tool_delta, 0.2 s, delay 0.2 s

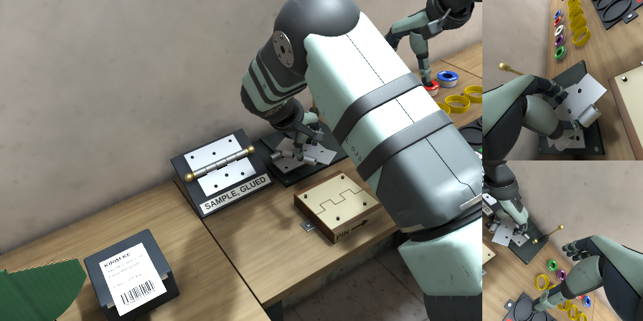R 239 389 666, 0 100 0, -50 0 87, 81, tips 13 -10 103, 18 89 104, 3 90 105, -11 90 102. L 74 574 696, 0 100 1, -54 0 -84, 38, tips 13 -15 104, 20 -65 105, 6 -65 105, -8 -36 47. Base. Camera 646, -7 65 76, 99 10 0

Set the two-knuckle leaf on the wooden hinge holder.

R500500500500500500500 L540525499500501566486t501483496i499509499m500509498r500500500 B500500500
